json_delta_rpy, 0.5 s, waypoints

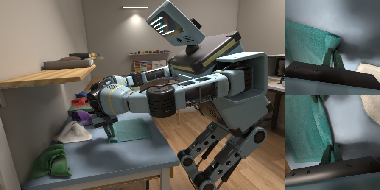R 602 -79 778, -19 22 -96, 98 -1 -19, 11. L 597 65 777, -19 -11 -98, 98 0 -19, 11. Base. Camera 570 818 1162, -18 -95 -25, -98 19 -5

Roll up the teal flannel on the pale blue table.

{"right": {"position": {"x": -4.0, "y": 0.6, "z": -0.9}, "rotation": {"roll": -0.2, "pitch": 0.2, "yaw": 0.0}, "grip": 0.06}, "left": {"position": {"x": -4.4, "y": -0.1, "z": -0.3}, "rotation": {"roll": 0.0, "pitch": 0.1, "yaw": 0.0}, "grip": 0.05}}
